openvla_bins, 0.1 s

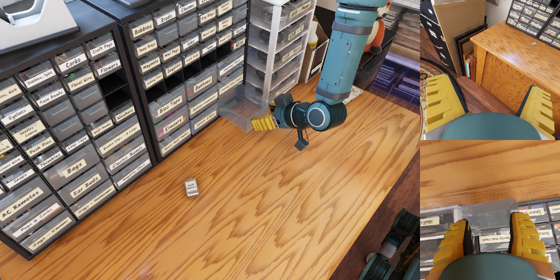R 158 -69 849, -56 -5 83, -71 55 -44, 57. L 410 344 216, -83 17 53, 24 -76 61, 87. Camera 658, -4 -66 -75

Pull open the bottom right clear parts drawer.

128 128 128 128 128 128 211 128 128 128 128 128 128 254
